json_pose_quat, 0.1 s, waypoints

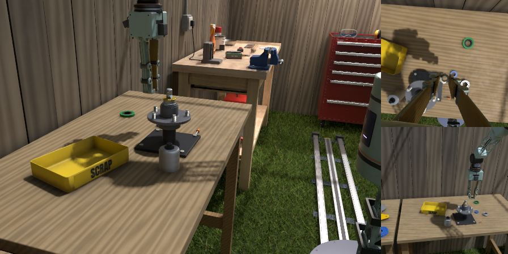R 870 165 166, -2 1 -100, -8 -100 -1, 29. Base. Camera 423 1234 460, 25 -90 -36, -96 -28 3
{"arm": {"position": [0.870, 0.165, 0.166], "rotation": [0.004, -0.999, 0.038, 0.012], "gripper": 0.029}, "base": [0.000, 0.000, 0.000]}

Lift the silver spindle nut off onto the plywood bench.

{"arm": {"position": [0.916, 0.116, 0.086], "rotation": [0.000, -0.996, 0.091, 0.000], "gripper": 0.001}, "base": [0.000, -0.001, 0.000]}
